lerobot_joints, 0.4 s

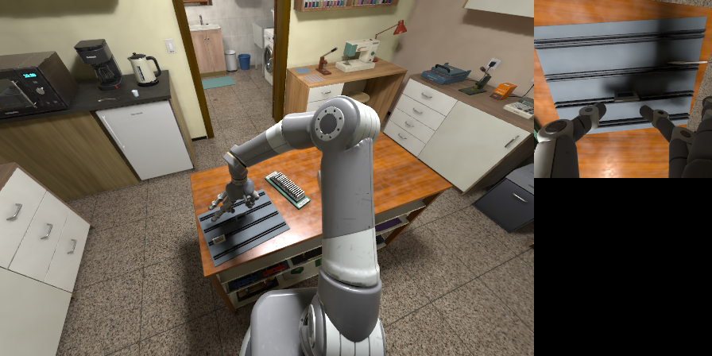R joints 9 42 43 107 -49 52 -70, 539 231 95, -2 6 -100, -30 95 6, 56, tips 0 -41 176, 30 124 157, 0 39 178, -30 125 156. Torso joints 763. Camera 20 151 832, 68 -5 -73, -7 -100 0
{"j1.pos": 9.4, "j2.pos": 42.0, "j3.pos": 42.9, "j4.pos": 106.6, "j5.pos": -48.6, "j6.pos": 52.4, "j7.pos": -70.2, "grip.pos": 37, "thumb_x.pos": 0.0, "thumb_y.pos": -40.8, "thumb_z.pos": 176.0, "index_x.pos": 30.3, "index_y.pos": 124.4, "index_z.pos": 157.1, "middle_x.pos": 0.0, "middle_y.pos": 38.9, "middle_z.pos": 178.1, "ring_x.pos": -30.3, "ring_y.pos": 125.3, "ring_z.pos": 156.4, "t1.pos": 762.8}

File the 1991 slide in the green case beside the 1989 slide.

{"j1.pos": 8.9, "j2.pos": 42.8, "j3.pos": 43.6, "j4.pos": 106.8, "j5.pos": -49.3, "j6.pos": 52.8, "j7.pos": -75.0, "grip.pos": 37, "thumb_x.pos": 0.0, "thumb_y.pos": -40.9, "thumb_z.pos": 176.1, "index_x.pos": 30.3, "index_y.pos": 124.2, "index_z.pos": 157.2, "middle_x.pos": 0.0, "middle_y.pos": 39.0, "middle_z.pos": 178.1, "ring_x.pos": -30.3, "ring_y.pos": 125.6, "ring_z.pos": 156.0, "t1.pos": 762.3}
